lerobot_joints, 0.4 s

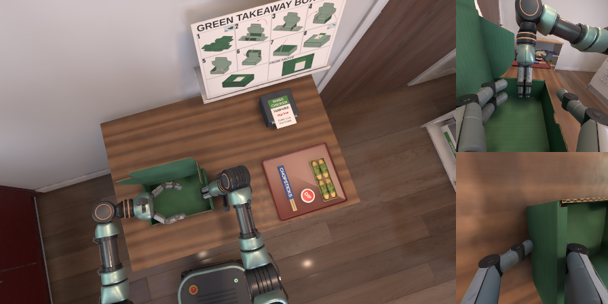R joints 36 -6 66 18 -103 -84, 584 -100 19, -6 38 -92, -2 92 38, 5, tips 0 -6 141, 12 16 147, -12 16 147. L joints 31 -1 64 74 -94 9, 572 8 120, -4 -96 -27, -100 2 8, 79, tips 0 49 145, 12 -48 147, -12 -48 147. Torso joints 753. Base. Camera 491 -146 1147, 21 -4 -98, -20 -98 0
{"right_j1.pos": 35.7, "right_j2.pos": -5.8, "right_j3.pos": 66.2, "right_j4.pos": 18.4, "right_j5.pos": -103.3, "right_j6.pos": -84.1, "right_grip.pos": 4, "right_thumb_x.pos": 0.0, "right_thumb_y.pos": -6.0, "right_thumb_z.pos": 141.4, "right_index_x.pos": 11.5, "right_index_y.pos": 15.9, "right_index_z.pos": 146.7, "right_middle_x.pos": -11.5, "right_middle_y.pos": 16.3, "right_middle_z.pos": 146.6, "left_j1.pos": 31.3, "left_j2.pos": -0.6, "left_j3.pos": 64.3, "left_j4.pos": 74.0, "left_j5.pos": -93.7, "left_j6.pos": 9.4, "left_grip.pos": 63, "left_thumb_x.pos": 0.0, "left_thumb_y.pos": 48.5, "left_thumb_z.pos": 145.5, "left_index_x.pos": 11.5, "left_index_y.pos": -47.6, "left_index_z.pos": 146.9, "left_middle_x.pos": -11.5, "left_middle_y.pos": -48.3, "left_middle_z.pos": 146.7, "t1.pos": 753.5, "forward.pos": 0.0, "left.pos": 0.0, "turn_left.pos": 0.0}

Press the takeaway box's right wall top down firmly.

{"right_j1.pos": 35.7, "right_j2.pos": -5.8, "right_j3.pos": 66.0, "right_j4.pos": 18.4, "right_j5.pos": -103.2, "right_j6.pos": -84.1, "right_grip.pos": 0, "right_thumb_x.pos": 0.0, "right_thumb_y.pos": 0.4, "right_thumb_z.pos": 138.2, "right_index_x.pos": 11.5, "right_index_y.pos": 9.5, "right_index_z.pos": 144.4, "right_middle_x.pos": -11.5, "right_middle_y.pos": 11.3, "right_middle_z.pos": 145.6, "left_j1.pos": 35.0, "left_j2.pos": -3.2, "left_j3.pos": 54.9, "left_j4.pos": 76.4, "left_j5.pos": -92.3, "left_j6.pos": 5.1, "left_grip.pos": 63, "left_thumb_x.pos": 0.0, "left_thumb_y.pos": 48.9, "left_thumb_z.pos": 145.5, "left_index_x.pos": 11.5, "left_index_y.pos": -48.0, "left_index_z.pos": 146.9, "left_middle_x.pos": -11.5, "left_middle_y.pos": -48.7, "left_middle_z.pos": 146.8, "t1.pos": 753.4, "forward.pos": -0.1, "left.pos": 0.1, "turn_left.pos": 0.0}
